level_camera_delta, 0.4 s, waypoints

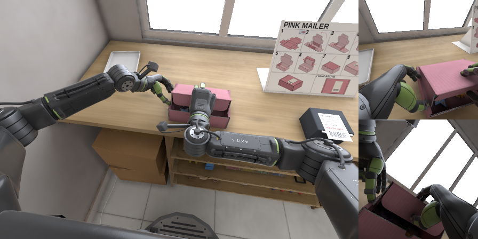R 71 451 436, 14 69 71, 13 -72 68, 35, tips 16 22 124, 24 72 125, 6 72 125, -10 41 59, -21 41 54. L -41 490 491, 57 82 -10, -10 -5 -99, 61, tips 18 -8 124, 24 -84 125, 6 -84 125, -9 -41 64, -21 -40 58. Base. Head 8 53. Camera 1373, 0 80 60, 100 0 0

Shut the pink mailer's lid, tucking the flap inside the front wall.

R500519495516500497485t500504499i500498500m499498500r500501499l500500499 L502510497500500501498t498498500i500501500m500500500r499501501l500501501 B500500500 E500499
